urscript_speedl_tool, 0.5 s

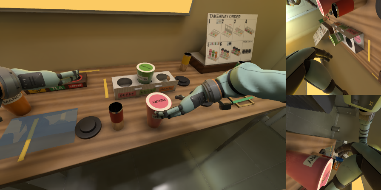R 103 286 256, -56 64 52, -68 0 -73, 81, tips 13 -15 101, 18 93 101, 4 96 101. L -246 225 299, -25 42 87, -96 1 -28, 81, tips 13 15 101, 18 -93 102, 4 -93 104. Base. Head -17 31. Camera 431, 5 69 72, 100 -7 0

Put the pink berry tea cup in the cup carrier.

speedl(in_tool([0.004, 0.002, 0.079, -0.01, 0.01, 0.00]), a=5) # right
rq_move(0) # right
set_thumb([-0.001, -0.007, -0.002]) # right
set_index([0.000, 0.004, 0.001]) # right
set_middle([0.000, 0.000, 0.000]) # right
speedl(in_tool([0.000, 0.000, -0.001, 0.00, 0.00, 0.00]), a=5) # left
rq_move(1) # left
set_thumb([0.000, 0.000, 0.000]) # left
set_index([0.000, 0.000, 0.000]) # left
set_middle([0.000, 0.000, 0.000]) # left
set_base([0.000, 0.000, 0.000])
set_head([0.00, 0.00])
